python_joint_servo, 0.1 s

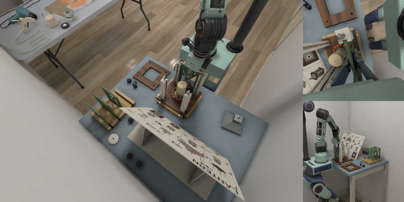R joints -71 -17 -46 144 -23 54 -49, 262 48 109, 0 -11 -99, -100 -1 0, 5. Torso joints 284. Base. Camera 692 203 698, -33 -33 -88, -63 78 -6
arm.servo_j([-1.246, -0.300, -0.808, 2.506, -0.395, 0.937, -0.860])
arm.gripper.move(0.005)
torso.move(0.284)
base.move(0.000, 0.000, 0.000)

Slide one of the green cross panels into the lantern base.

arm.servo_j([-1.244, -0.300, -0.810, 2.512, -0.397, 0.924, -0.860])
arm.gripper.move(0.000)
